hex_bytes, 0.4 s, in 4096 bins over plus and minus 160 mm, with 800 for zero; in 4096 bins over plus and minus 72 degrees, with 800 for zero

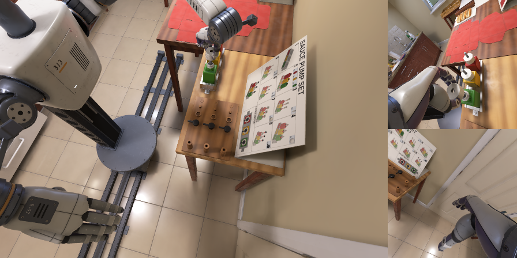R -229 433 14, 0 100 0, 97 0 -23, 96, tips 15 -12 123, 21 106 124, 4 106 125, -13 107 122, -28 104 102. L 49 576 578, 0 100 0, 37 0 -93, 36, tips 15 -21 124, 24 -71 126, 6 -72 125, -10 -43 56, -22 -42 51. Base. Camera 1626, -3 92 40, 100 3 0

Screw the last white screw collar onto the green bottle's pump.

80080080080080080000080080080080080080080080080080080080080080080080580C83F80681C800C89800800800800800800800800800800800800800800800800800800
